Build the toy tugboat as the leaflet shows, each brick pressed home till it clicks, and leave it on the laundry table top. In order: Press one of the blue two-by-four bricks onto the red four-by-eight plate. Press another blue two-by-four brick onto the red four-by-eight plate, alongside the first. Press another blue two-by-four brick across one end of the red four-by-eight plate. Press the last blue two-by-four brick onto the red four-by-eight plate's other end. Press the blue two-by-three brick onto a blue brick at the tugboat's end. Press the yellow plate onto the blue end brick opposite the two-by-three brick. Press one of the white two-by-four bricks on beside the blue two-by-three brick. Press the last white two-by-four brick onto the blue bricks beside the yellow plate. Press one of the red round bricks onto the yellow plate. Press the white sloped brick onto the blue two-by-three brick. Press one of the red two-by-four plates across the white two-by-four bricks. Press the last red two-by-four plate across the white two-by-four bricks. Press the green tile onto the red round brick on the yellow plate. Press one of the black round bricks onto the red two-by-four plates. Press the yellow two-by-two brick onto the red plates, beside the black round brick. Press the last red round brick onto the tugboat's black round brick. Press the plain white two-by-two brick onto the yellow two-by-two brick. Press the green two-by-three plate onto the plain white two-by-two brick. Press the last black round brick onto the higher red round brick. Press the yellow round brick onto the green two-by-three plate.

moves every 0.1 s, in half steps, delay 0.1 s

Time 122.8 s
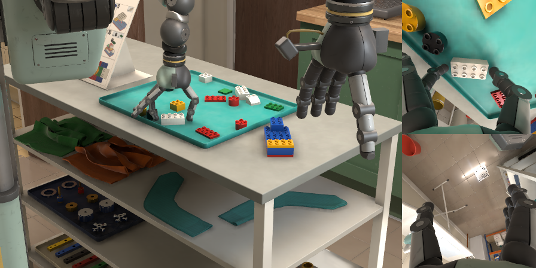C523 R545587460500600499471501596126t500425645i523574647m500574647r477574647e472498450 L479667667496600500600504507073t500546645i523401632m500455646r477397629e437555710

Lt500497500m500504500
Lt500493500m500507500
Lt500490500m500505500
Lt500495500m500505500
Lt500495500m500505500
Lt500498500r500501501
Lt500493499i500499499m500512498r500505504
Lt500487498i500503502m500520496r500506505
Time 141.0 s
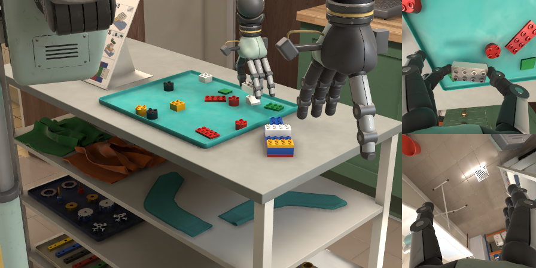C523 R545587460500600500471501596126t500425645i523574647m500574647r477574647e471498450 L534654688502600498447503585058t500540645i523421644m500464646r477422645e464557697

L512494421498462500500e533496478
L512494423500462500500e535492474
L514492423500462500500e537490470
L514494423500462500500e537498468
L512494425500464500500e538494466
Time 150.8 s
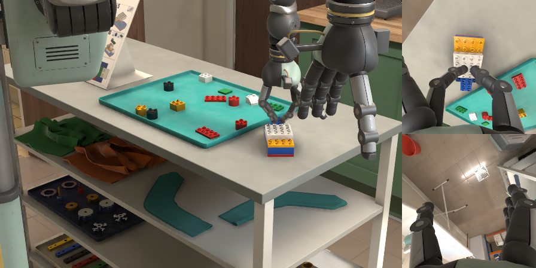C523 R545587459500600500471501596126t500425645i523574647m500574647r477574647e471498450 L546651626500600500400500502003t500511645i523396628m500490647r477396628e491552667

hold
L496498500
hold
hold
hold
L493494514t500503500i500501501m500497500r500501501e496494506
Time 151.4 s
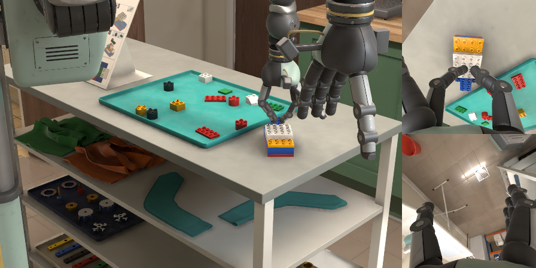C523 R545587459500600500471501596126t500425645i523574647m500574647r477574647e471498450 L546651626500600500400500502003t500511645i523396628m500490647r477396628e491552667

L488490533500496500500t500507500m500493500e489488521
L481494559500488498500t500510500m500490500e476490539
L474500579500482498500t500511500m500489500
L468506594500474498500t500512500m500489500
L467508600500468498500t500511500m500489500
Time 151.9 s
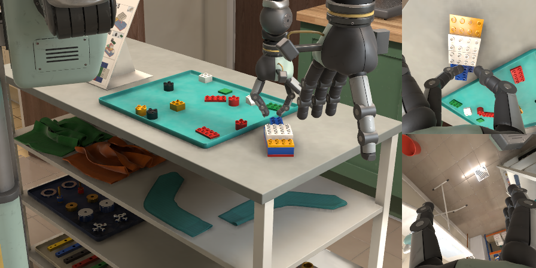C523 R545587459500600500471500596126t500425645i523574647m500574647r477574647e471498450 L542650640501600500400501491024t500521645i523397629m500480647r477397629e483551680

L467508600500468498500
L467508598500468498500
L467508598502466498500e450502544
L467508598502468498500e452498540
L467506600502468498500
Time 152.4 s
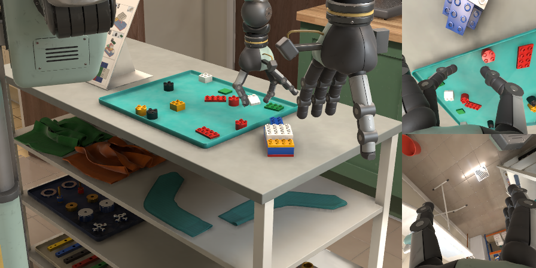C523 R545586460500600500471501596126t500425645i523574647m500574647r477574647e471498450 L533653666503600501408503461042t500530645i523397629m500471647r477397629e468552695

L467510600502468500500
L469510598502468498500
L468510596502468498500
L472512583502476498500
L477512569500484500500e478506511
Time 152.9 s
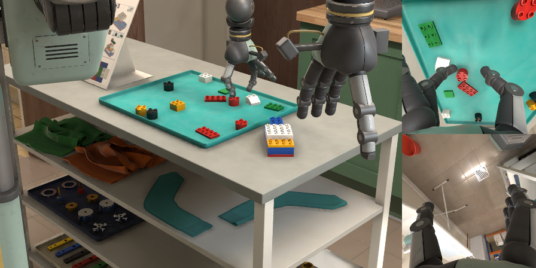C523 R545587460500600500471501596126t500425645i523574647m500574647r477574647e471498450 L525656693504600503423505436042t500530645i523397629m500471647r477397629e455555703

L484516543500492500500e494500504
L491516520e498506500
L496510506e504504498
Le506504498
hold
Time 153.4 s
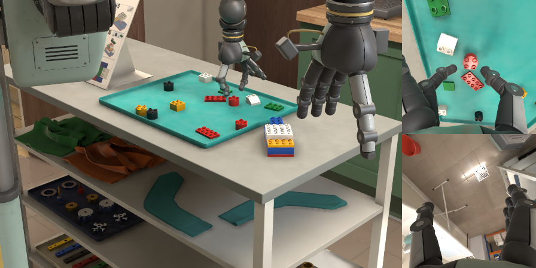C523 R545586460500600499471501596126t500425645i523574647m500574647r477574647e471498450 L522660701504600503427505432042t500530645i523397629m500471647r477397629e453555704

hold
hold
hold
hold
L500498498
hold
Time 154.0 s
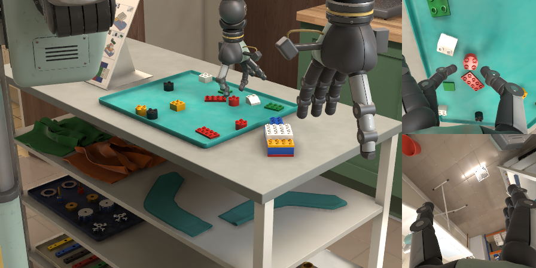C523 R545587460500600499471501596126t500425645i523574647m500574647r477574647e471498450 L523659701504600504427505432042t500530645i523397629m500471647r477397629e454556704

hold
hold
L496512500
L496524500500498500500
L496526500
L496520500
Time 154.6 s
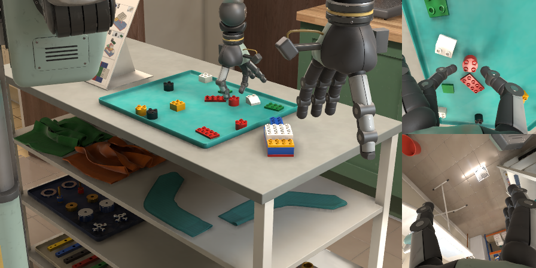C523 R545587460500600499471501596126t500425645i523574647m500574647r477574647e471498450 L522663701503600504427505432042t500530645i523397629m500471647r477397629e454558703

L498516498
L498512498
hold
hold
hold
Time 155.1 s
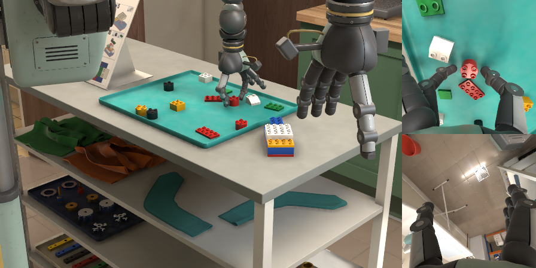C523 R545587460500600499471501596126t500425645i523574647m500574647r477574647e471498450 L522666701504600504427505432042t500530645i523397629m500471647r477397629e455559703

Lt500496500m500504500
Lt500494500m500507500
Lm500510500
Lt500494500m500505500
Lt500494500m500505500
Lt500496499i500501501m500505499r500501501
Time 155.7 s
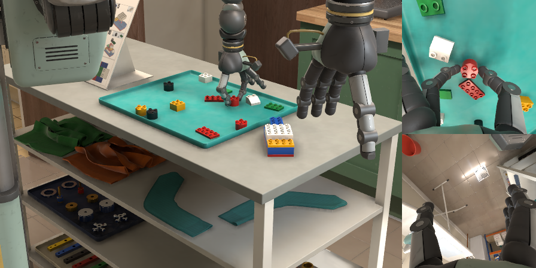C523 R545587460500600499471501596126t500425645i523574647m500574647r477574647e471498450 L522666701504600504427505432029t500524646i523397629m500478647r477397629e455559703

Lt500492497i500505504m500513495r500505504
Lt500488495i500506505m500520492r500506505
Li500506505m500520492r500506505
Lt500487496i500506505m500520493r500506505
Lt500487496i500506505r500506505
Li500507505r500507505
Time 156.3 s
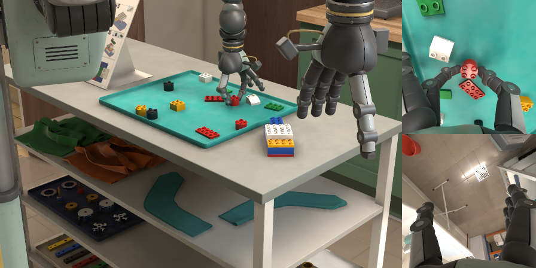C523 R545587460500600499471501596126t500425645i523574647m500574647r477574647e471498450 L522666701504600504427505432026t500523645i523405636m500479646r477405635e455559703

Li500506504r500507504
L498490500
L498474500i500504502r500506504
L503458484500502500500i500504502r500507504
L510450453500506500500i500504502
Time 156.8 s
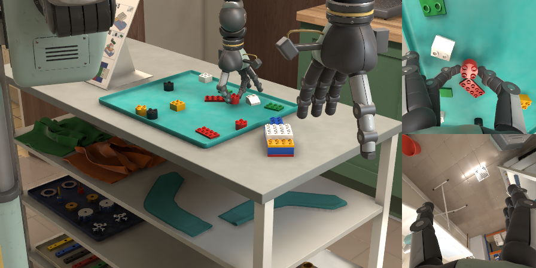C523 R545587460500600499471501596126t500425645i523574647m500574647r477574647e471498450 L522663701504600504427505432026t500523645i523413641m500479646r477414641e454557703

L519454427500514500500i500505502r500503501e527476487
L526468409500524500500i500505502r500502501e541482478
L527482403500528500500i500505502r500503501e547492472
L527490399500530500500e550496466
L527492399500530500500e556496463
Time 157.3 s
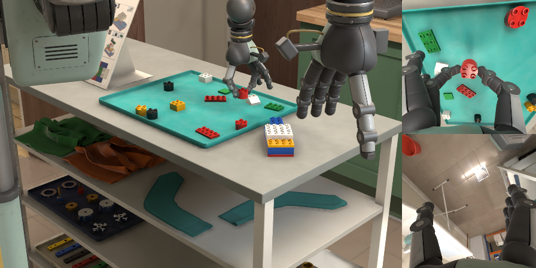C523 R545587459500600499471501596126t500425645i523574647m500574647r477574647e471498450 L529654679505600503416506446026t500523645i523420644m500479646r477421644e463553698

L525490401498530500500e554498459
Re506498502 L527490399498530500500e556496453
L527494399500530500500e558500449
L527492399500530500500e557500445
L527486401498530500500e553492441
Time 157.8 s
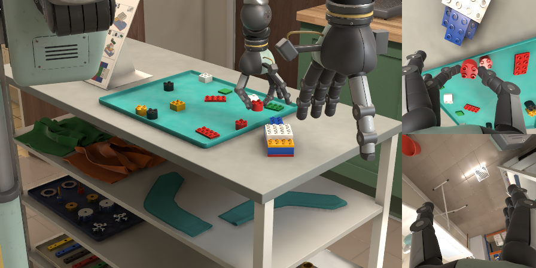C523 R545587460500600500471500596126t500425645i523574647m500574647r477574647e471498450 L537652651505600502404505473026t500523645i523421644m500479646r477422645e478552685

L525492403498530500500
L525494403500530498500
L526494409500524498500
L522500421500518500500
L513508443500510500500
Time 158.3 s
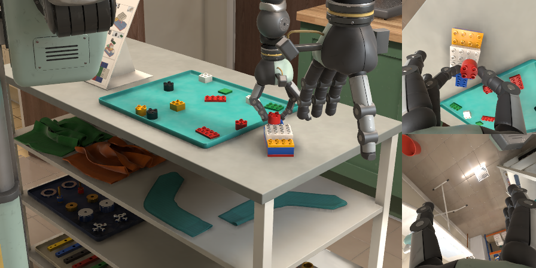C523 R545587459500600500471501596126t500425645i523574647m500574647r477574647e471498450 L545651624505600500400505498026t500523645i523421644m500479646r477422645e491552667

L505516470498504498500
L499514488
L498506498
L498500502500500500500
hold
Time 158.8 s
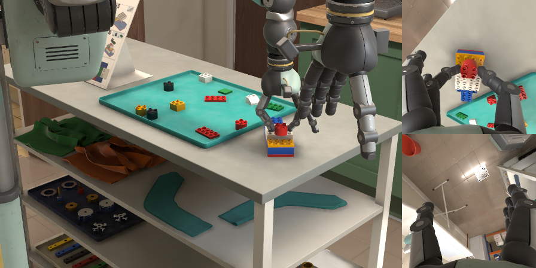C523 R545586460500600499471501596126t500425645i523574647m500574647r477574647e471498450 L546654618506600500400506501026t500523645i523421644m500479646r477422645e492555664

L498498500
hold
hold
hold
hold
